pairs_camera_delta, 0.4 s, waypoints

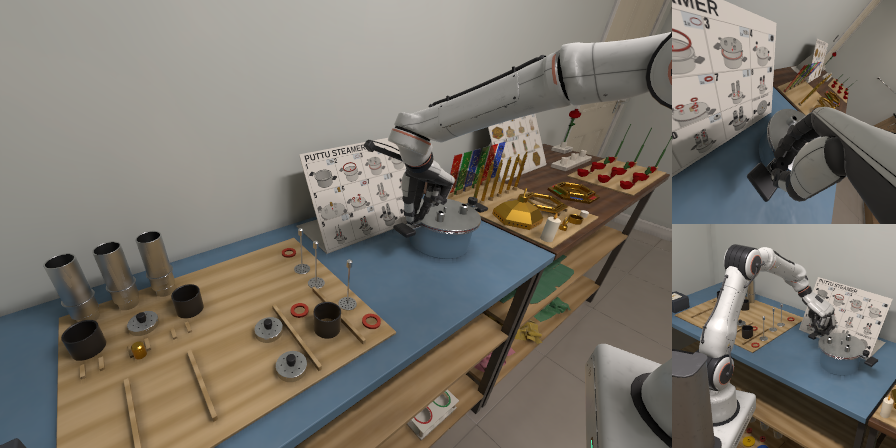R 220 -26 917, -3 86 51, 63 -38 68, 17, tips 22 47 176, 33 85 177, 9 86 177, -15 61 79, -32 60 72. Base. Camera 571, 2 -86 -50

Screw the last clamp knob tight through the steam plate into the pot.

position x=+0 y=+0 z=+1 rotation rx=-1.4 ry=+36.0 rz=+20.7 grip=-15 thumb thumb_x=+0 thumb_y=+14 thumb_z=-4 index index_x=-1 index_y=-6 index_z=-2 middle middle_x=+0 middle_y=-6 middle_z=-2 ring ring_x=+0 ring_y=+0 ring_z=+0 little little_x=+1 little_y=+0 little_z=+0 | base forward=+0 left=+0 turn_left=+0.0
